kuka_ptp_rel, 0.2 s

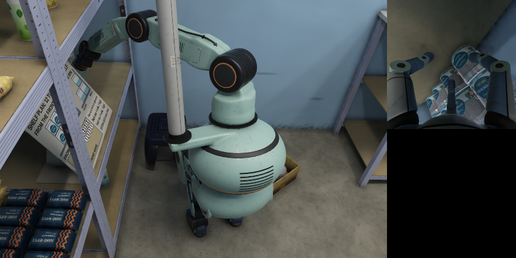R joints -40 66 50 28 23 -57, 550 580 532, 22 57 -79, 27 74 61, 76, tips 0 -47 147, 39 23 146, -39 23 147. Torso joints 22. Base. Camera -818 392 1393, 71 -23 -66, -29 -96 2

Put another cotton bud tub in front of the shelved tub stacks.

PTP_REL {A1 1.55, A2 -7.13, A3 12.94, A4 -1.06, A5 -2.43, A6 -1.27}
GRIP(100.9)
